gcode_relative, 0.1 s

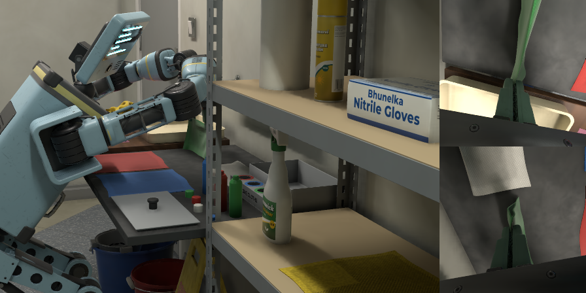R 593 5 127, 11 0 -99, -99 0 -11, 3. L 595 198 124, 11 1 -99, -99 -1 -11, 3. Base. Camera -167 -2143 576, 34 91 -22, 94 -35 1

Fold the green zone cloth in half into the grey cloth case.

T1 G91 G1 X-2.0 Y-0.5 Z9.4 A0.0 B-1.3 C0.0 S0.0
T2 G91 G1 X-2.8 Y-0.6 Z9.1 A0.0 B-1.2 C0.0 S0.1
